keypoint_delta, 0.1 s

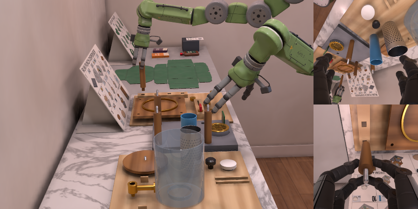R -105 524 1937, -20 98 0, -1 0 -100, 20, tips 18 -17 146, 18 19 146, -18 5 142, -18 -6 142. L 196 455 1253, -40 82 41, -72 0 -70, 126, tips 18 74 146, 18 -74 147, -18 -74 147, -18 74 146. Base. Camera 697, -1 35 94, 100 4 0

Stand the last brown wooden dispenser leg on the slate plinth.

R514492480500500485500499515t500517492i500475489m500488494r500512494 L500500500501500499501500499t500499501i500500500m500500500r500500500 B500500500
